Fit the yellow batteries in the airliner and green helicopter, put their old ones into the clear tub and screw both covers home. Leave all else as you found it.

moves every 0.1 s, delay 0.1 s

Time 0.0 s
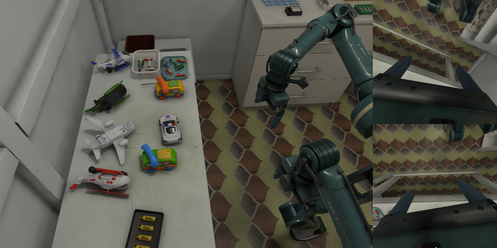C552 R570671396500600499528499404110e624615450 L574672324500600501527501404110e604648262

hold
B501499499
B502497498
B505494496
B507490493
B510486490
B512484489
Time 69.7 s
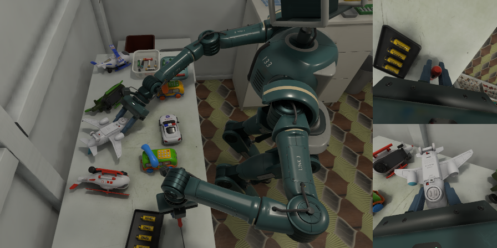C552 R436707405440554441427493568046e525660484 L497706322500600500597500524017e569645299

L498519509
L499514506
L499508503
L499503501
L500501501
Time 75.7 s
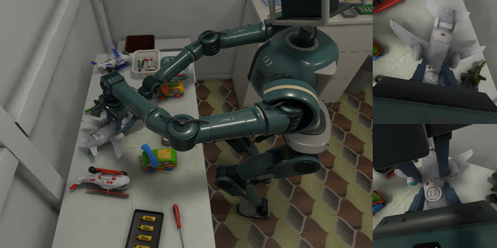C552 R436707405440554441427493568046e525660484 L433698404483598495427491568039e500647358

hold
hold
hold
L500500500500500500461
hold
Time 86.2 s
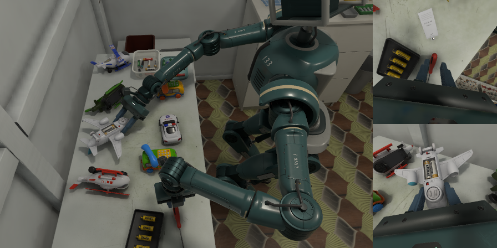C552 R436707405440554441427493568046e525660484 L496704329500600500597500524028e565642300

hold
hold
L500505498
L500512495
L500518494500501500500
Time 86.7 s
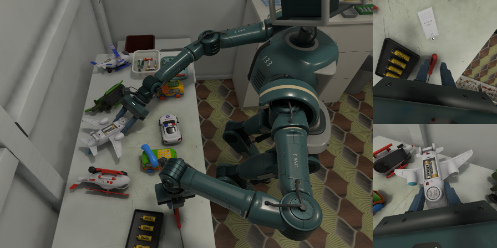C552 R436707405440554441427493568046e525660484 L496705329500600500597500524028e565642300

L500520494
L500518497
L500513499
L500507500
L500503500
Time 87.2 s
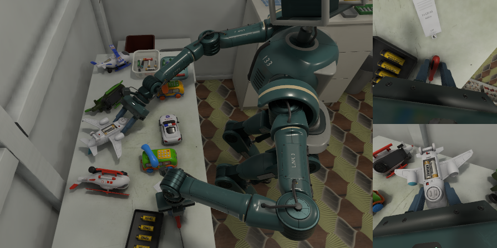C552 R436707405440554441427493568046e525660484 L496715326500600500597500524028e564643300

hold
hold
L500500500499500500497
hold
L500500501500500500497
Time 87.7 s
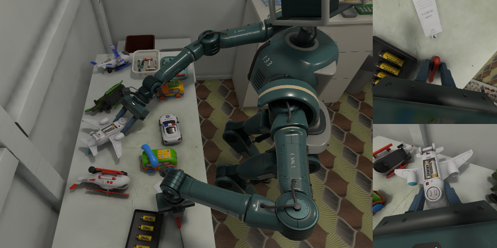C552 R436707405440554441427493568046e525660484 L496715326500600499597500524025e564643300

hold
L500500500500500500497
hold
L500500500500500500497
hold
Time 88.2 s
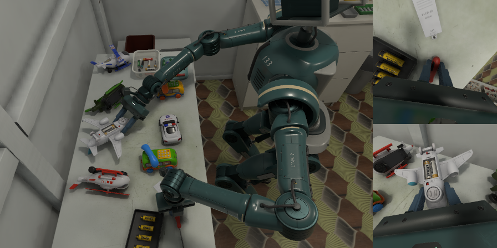C552 R436707405440554441427493568046e525660484 L496715327500600499597500524019e564643300

hold
hold
hold
hold
hold
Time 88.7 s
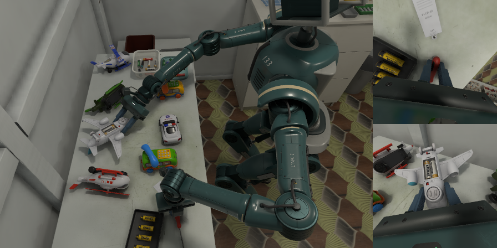C552 R436707405440554441427493568046e525660484 L496715327500600499597500524018e564643300

L501500499
hold
hold
hold
L500494500
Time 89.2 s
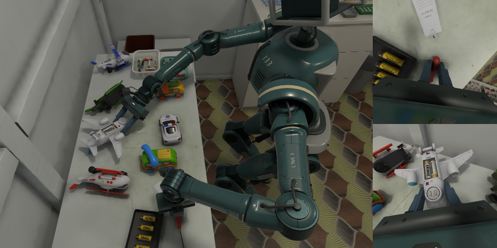C552 R436707405440554441427493568046e525660484 L496715326500600499597500524018e564643300

L500486501e504502498
L500474501e505503498
L499463500501500501500
L500453499
L501447496
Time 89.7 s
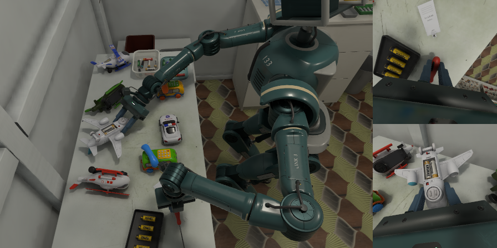C552 R436707405440554441427493568046e525660484 L496702326499600500597501524018e567643299

L502450487502496500500
L505458478506492502500
L507473470514487505500
L506486467522484508500e534504498
L505495473529488511500e535508499
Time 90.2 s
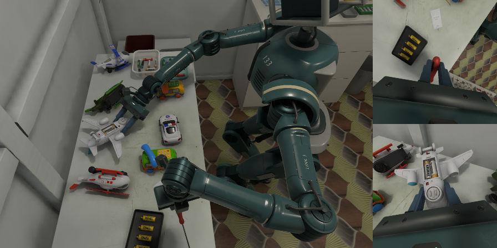C552 R436707405440554441427493568046e525660484 L498680316492599515592501538018e577643299

L503499482533493515500e531511502
L502500488535496517500e525516503
L501499492535499518500
L499500497535500519500
L498502501536500519500
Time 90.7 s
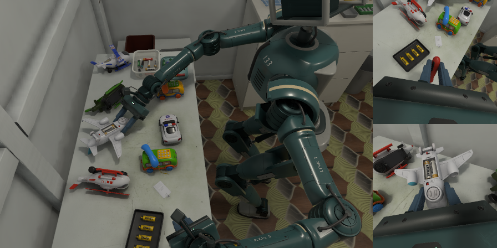C552 R436707405440554441427493568046e525659484 L499679308466568564588500547018e588650300

L498503504536500519500e496528503
L498503504534500518500e493531505
L499503502527500514500
L501504498520500510500
L504505494511500506500
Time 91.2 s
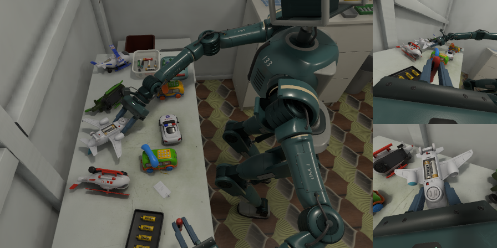C552 R436707405440554441427493568046e525660484 L498680308453503588588500547018e586664302

L505506492504500502500
L506507491500500500500
L505506490498500499500
L505508490493500495500
L505509491487500492500
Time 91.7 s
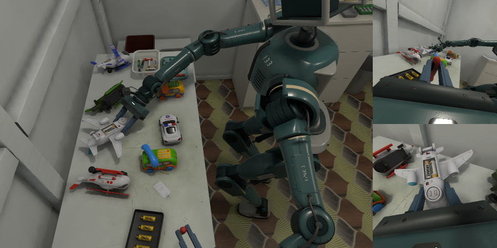C552 R436707405440554441427493568046e525660484 L501683304453492588588501548018e582667302

L505507491481500490500
L504506491477500488500
L504505491476501488500
L505506491476501488500
L505507491476500487500
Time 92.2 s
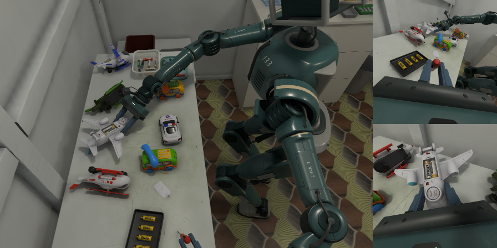C552 R436708405440554441427493568046e525660484 L504687298456537582588500547018e586654300

L505506491476499487500
L503504493476500488497e506486500
L502502497476500488500e502488499
L498498504476500487500
L494493512476500487500
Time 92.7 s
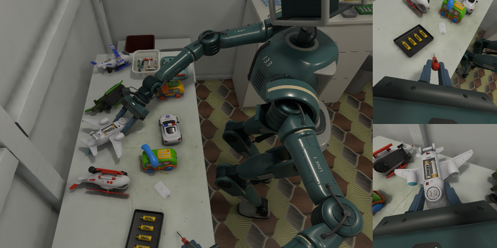C552 R436707405440554441427493568046e525659484 L506690295471579554588500548017e589646300

L491490519476500487500
L489490522477500487500
L488492523478500488500
L488494522479500489500
L491497517484500492500
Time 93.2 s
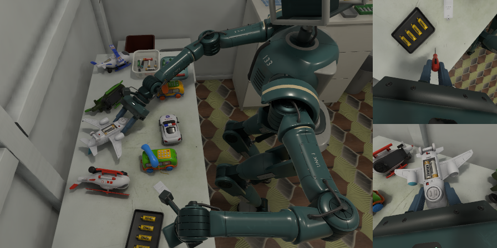C552 R436708405440554441427493568046e525659484 L500685306493599513588500547017e577640299

L494499511490500495500
L498500505
L500500501499500499500
hold
hold
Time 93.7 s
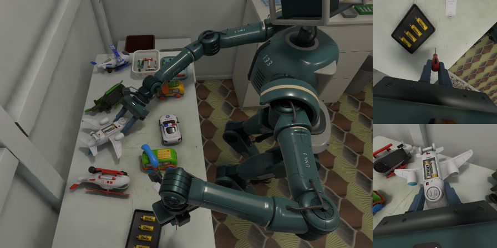C552 R436707405440554441427493568046e525659484 L498684310500600500588500548017e572640299

L499503501
L499506502
L498511503
L498516503e498503500
L498518503e498504500
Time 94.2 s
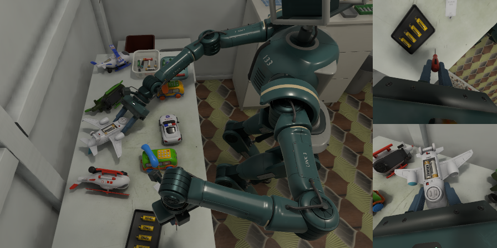C552 R436707405440554441427493568046e525659484 L497685311500600500588501548017e571640299

L498518503
L499512502
L500509501
hold
hold
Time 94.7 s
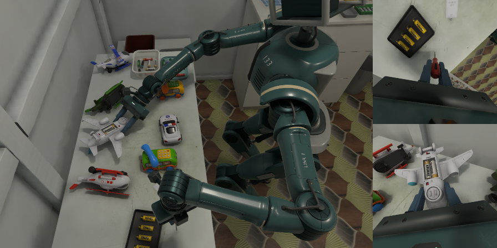C552 R436707405440554441427493568046e525660484 L496690312500600500588500548018e571641299

hold
L500504499500501500491
L500504499500501500491
L500504500500500500491
hold
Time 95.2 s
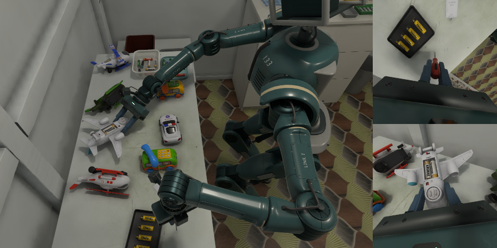C552 R436707405440554441427493568046e525660484 L496690312499600500588501547017e571641299

hold
hold
hold
L500496500
L500485500
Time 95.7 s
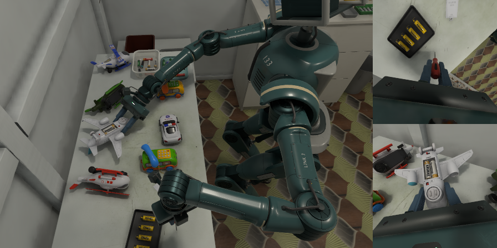C552 R436707405440554441427493568046e525660484 L496690312499600500588501547017e571641299

L499467501
L498454503
L493453510
L487459518500499500500
L480472528500498501500
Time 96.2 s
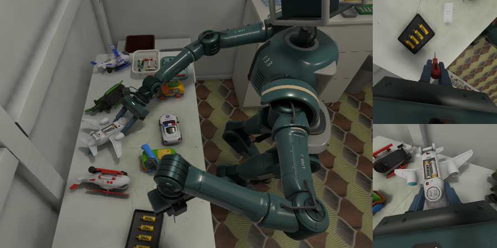C552 R436707405440554441427493568046e525660484 L494669315499600500588501547017e561642300

L475485535500497502500
Re500500501 L469493541499495503500e462499513
L466498545499494504500
L465498547498494504500
L464501548499494504500
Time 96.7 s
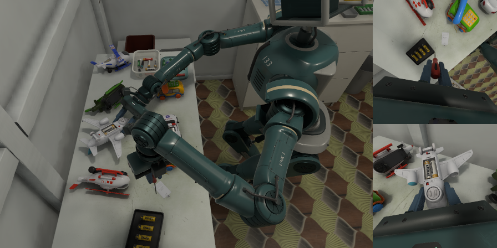C552 R436707405440554441427493568046e525660484 L478663336494600498583506555017e539641308

L464501548499494504500
L464500547499494504500
L464500548499494504500e467489531
L465500548499494505500e469486534
L464499547499494505500
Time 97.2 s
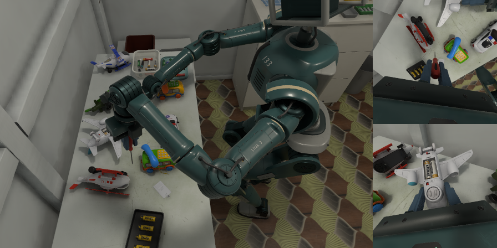C552 R436707405440554441427493568046e525659484 L459663360489599495577512563017e521638322

L464500547500495505500
L464501547500495505500
L465503546499495504500
L470508540499496504500
L476514532500498503500
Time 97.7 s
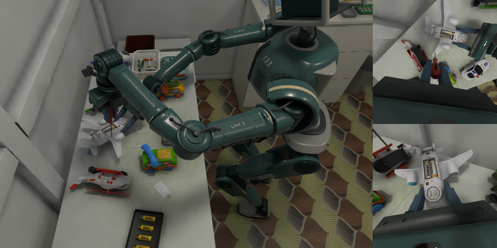C552 R436707405440554441427493568046e525659484 L438664389482598491568519571017e503634351

L484515520501499502500
L492513509
L497508502
L499503500500500500500
hold
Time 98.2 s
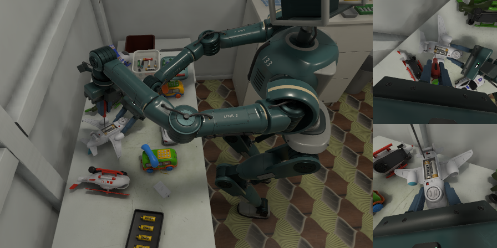C552 R436707405440554441427493568046e525660484 L432670396479597491566520572017e501636357

hold
L500502499
L499504499
L498505498
L497504497
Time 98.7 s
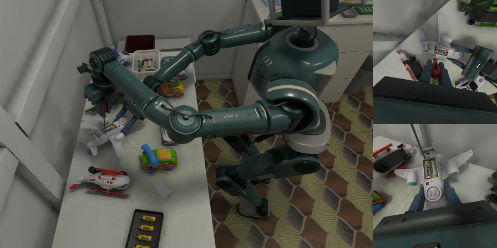C552 R436707405440554441427493568046e525660484 L432671396480597491566520572017e501636357

L497502496
L497500497
L497500497
L497501498499500500500
L497502498500500499500
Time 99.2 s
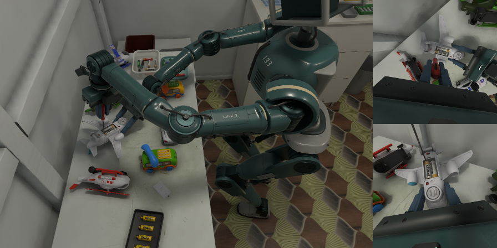C552 R436707405440554441427493568046e525660484 L430672395481598492566519572017e501637358

L497503497501500499500
L497503497501500499500
L498503497501500499500
L498503498501500499500
L499502499503500498500
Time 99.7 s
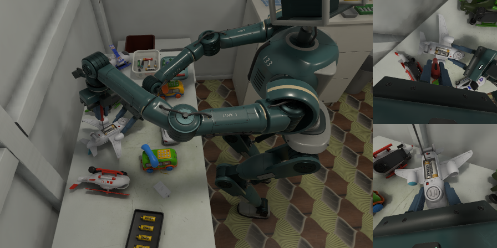C552 R436708405440554441427493568046e525660484 L429673394484599495567514573017e501637359

L501501500504500496500
L502500502505500495500
L503497503
L504494504502501497500
L504491504
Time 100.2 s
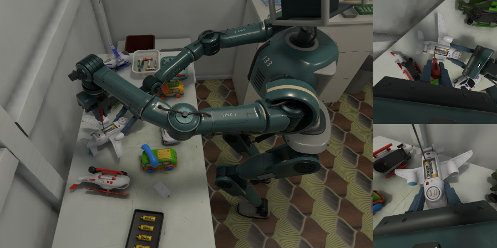C552 R436708405440554441427493568046e525660485 L429672394489599501568507573017e500636360

L504491504
L504492503501500499500
L503493503500500500500
L501495501498500502500
L500496500496500504500
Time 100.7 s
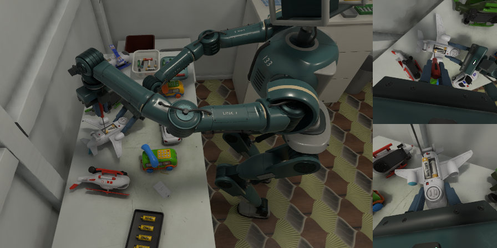C552 R436708405440554441427493568046e525660484 L431668395489599499568508573017e500634361

L501495500496500505500
L502493500496499504500
hold
L501498501499500501500
hold
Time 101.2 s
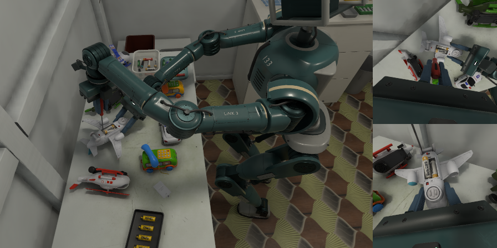C552 R436707405440554441427493568046e525660484 L431666395483598493566517573017e501634359

hold
L501501504501500499500
L504502510
L507503517502500498500
L509504521503501497500
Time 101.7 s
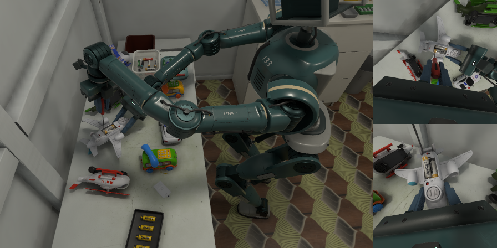C552 R436707405440554441427493568046e525660484 L432666398483598494566516573017e501634361

L508508518503501497500
L505510514502500498500
L502509508
L501506503
L500504500501500500500
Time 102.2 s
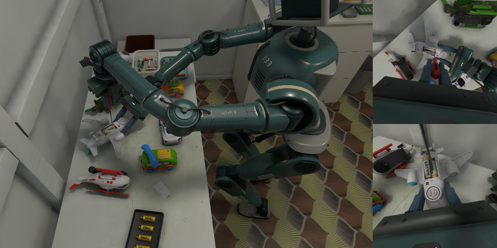C552 R436707405440554441427493568046e525660484 L435671406487599498567510573017e500636363

hold
hold
hold
L501502500
L501504501499500500500
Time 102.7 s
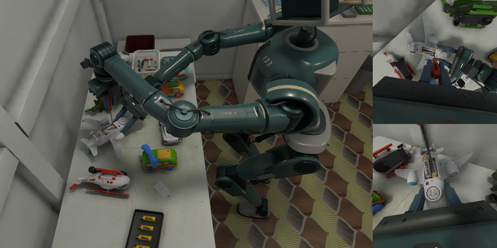C552 R436707405440554441427493568046e525660484 L435671406487599499567510573017e500637362

L502505502
L503505503
L503504503
L502502503
L502501503
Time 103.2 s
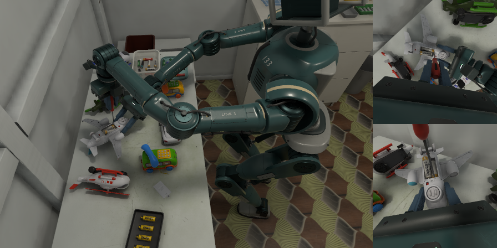C552 R436708405440554441427493568046e525660484 L436674407486599497567511573017e500638362

L502502502
L502503502500501500500
L502504502499500500500
L502505503499500500500
L502505502499500501500
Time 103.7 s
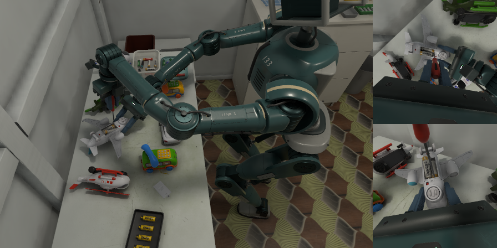C552 R436708405440554441427493568046e525660484 L436675407485599495567514573017e500638362

L501504501498500502500
L500502500498500502500
L499501499496500503500
L499499498495499505500
L499496498496499504500
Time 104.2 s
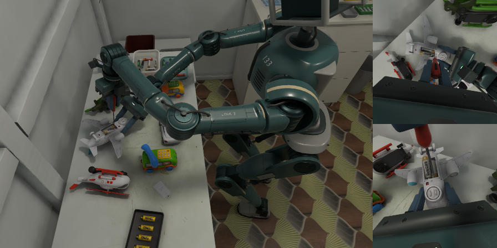C552 R436708405440555441427493568046e525660484 L437675408481598490566520572017e500638362

L499493497
L499491497
L499490497
L499490498
L499492499500500501500
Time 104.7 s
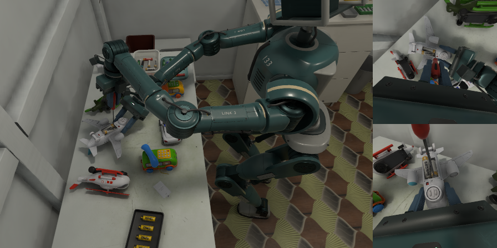C552 R436707404440554441427493568046e525659484 L437672408478597488565523572017e500636362

L500494500502500499500
L501496500504500496500
L502495500505500495500
L501493500504501496500
hold
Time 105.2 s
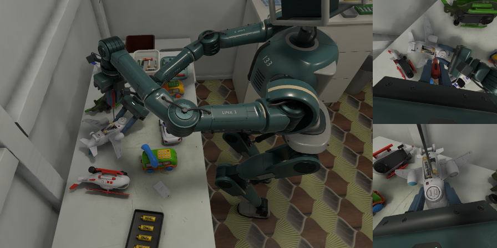C552 R436707405440554441427493568046e525660484 L438668408484599494567515573017e500635362

L500498500501500499500
hold
L500500500
L501499500500500500507
L503494496500500501500
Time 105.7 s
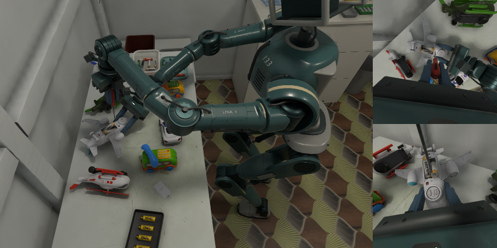C552 R436707405440554441427493568046e525660484 L438668408485599496567513573017e500635362

L506489489
L513486475500502502507
L520487462499504504500
L525491452499506506500
L528496447499508506500
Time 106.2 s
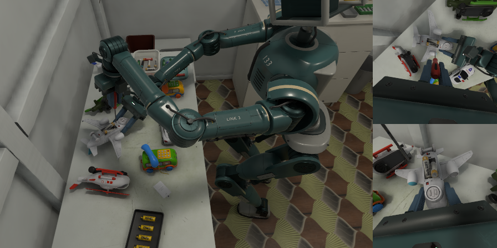C552 R436707405440554441427493568046e525660484 L443662397480598495569517571017e504634349

L530499445498509504500
L531500444497509503500
L531501444496508502500
L531500444495508502500
L531500444494509500500
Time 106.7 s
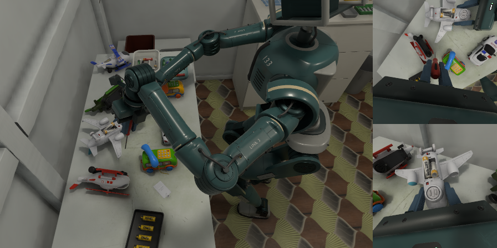C552 R436707405440554441427493568046e525660484 L462661364470595495578527557017e529639315

L531500444494509498500
L532500444494508497500
L533500443494508496500
L532500444495508494500
L532501445496508493500
